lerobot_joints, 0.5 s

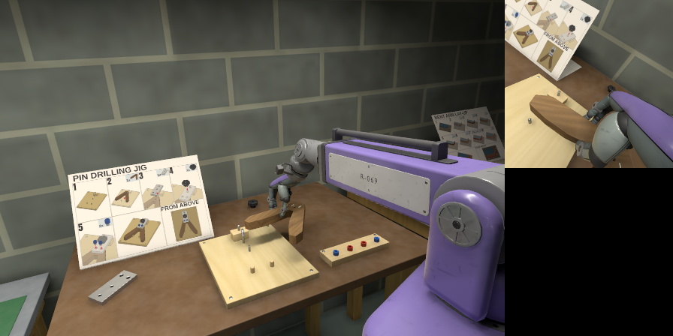R joints 19 86 11 17 -57 -9, 615 -119 114, -6 22 -97, 98 -18 -10, 32, tips 15 22 122, 24 70 123, 6 69 123, -8 29 64, -17 31 56. Torso joints 707. Base. Camera -18 479 541, 74 -60 -31, -64 -76 -7
{"j1.pos": 18.8, "j2.pos": 86.5, "j3.pos": 10.7, "j4.pos": 16.6, "j5.pos": -57.0, "j6.pos": -9.2, "grip.pos": 34, "thumb_x.pos": 14.5, "thumb_y.pos": 22.5, "thumb_z.pos": 122.1, "index_x.pos": 23.9, "index_y.pos": 69.6, "index_z.pos": 123.1, "middle_x.pos": 5.7, "middle_y.pos": 69.3, "middle_z.pos": 122.6, "ring_x.pos": -7.7, "ring_y.pos": 28.8, "ring_z.pos": 64.1, "little_x.pos": -17.0, "little_y.pos": 31.1, "little_z.pos": 56.3, "t1.pos": 707.5, "forward.pos": 0.0, "left.pos": 0.0, "turn_left.pos": 0.0}

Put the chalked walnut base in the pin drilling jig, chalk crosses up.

{"j1.pos": 15.3, "j2.pos": 86.6, "j3.pos": 18.8, "j4.pos": 26.3, "j5.pos": -65.2, "j6.pos": -30.4, "grip.pos": 18, "thumb_x.pos": 18.5, "thumb_y.pos": 51.5, "thumb_z.pos": 111.1, "index_x.pos": 21.9, "index_y.pos": 53.4, "index_z.pos": 119.3, "middle_x.pos": 5.3, "middle_y.pos": 55.9, "middle_z.pos": 117.7, "ring_x.pos": -7.9, "ring_y.pos": 29.1, "ring_z.pos": 63.0, "little_x.pos": -16.5, "little_y.pos": 31.2, "little_z.pos": 57.0, "t1.pos": 707.5, "forward.pos": 0.0, "left.pos": 0.0, "turn_left.pos": 0.0}
